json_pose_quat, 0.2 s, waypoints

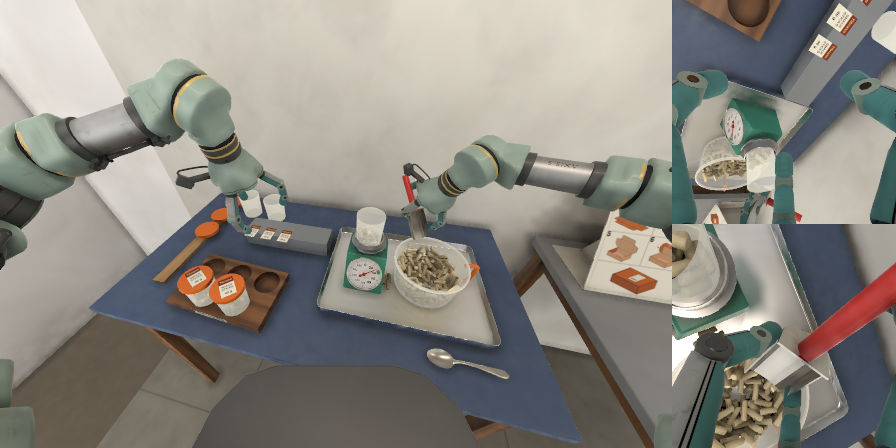R 610 -207 984, 45 28 -85, 46 -89 -5, 89, tips 0 -11 147, 68 41 144, -54 42 145. L 520 177 1070, 27 -8 -96, 67 74 13, 96, tips 0 56 146, 48 -28 147, -49 -28 146. Base. Head 0 40. Camera 112 0 1368, 76 0 -65, 0 -100 0
{"right": {"position": [0.610, -0.207, 0.984], "rotation": [0.087, -0.936, -0.222, -0.259], "gripper": 0.089, "thumb": [0.000, -0.011, 0.147], "index": [0.068, 0.041, 0.144], "middle": [-0.054, 0.042, 0.145]}, "left": {"position": [0.520, 0.177, 1.070], "rotation": [0.140, 0.363, 0.921, 0.013], "gripper": 0.096, "thumb": [0.000, 0.056, 0.146], "index": [0.048, -0.028, 0.147], "middle": [-0.049, -0.028, 0.146]}, "base": [0.000, 0.000, 0.000], "head": [0.000, 0.699]}

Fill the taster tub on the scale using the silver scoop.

{"right": {"position": [0.600, -0.217, 0.946], "rotation": [0.107, -0.898, -0.272, -0.330], "gripper": 0.075, "thumb": [0.000, 0.012, 0.133], "index": [0.066, 0.031, 0.146], "middle": [-0.048, 0.021, 0.147]}, "left": {"position": [0.520, 0.176, 1.070], "rotation": [0.140, 0.363, 0.921, 0.014], "index": [0.049, -0.028, 0.147]}, "head": [0.001, 0.699]}
